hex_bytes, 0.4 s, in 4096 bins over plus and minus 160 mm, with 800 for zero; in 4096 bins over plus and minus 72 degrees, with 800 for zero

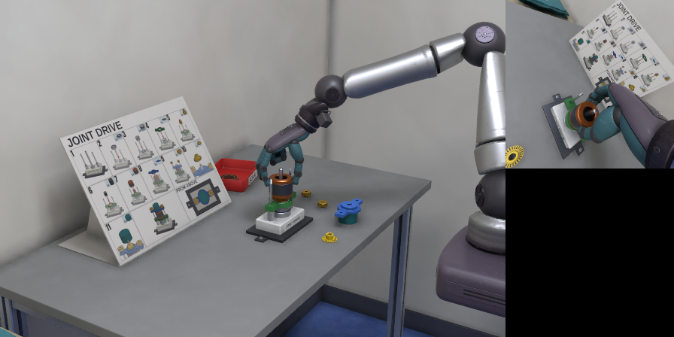R 67 627 1613, 0 100 0, -100 0 -4, 50, tips 15 15 125, 23 80 126, 6 79 126, -10 43 56, -22 42 51. Base. Camera 749, 0 35 94, 100 0 0

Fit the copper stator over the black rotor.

802802836800800800D04800800800800800800800800800800800800800800800800800800
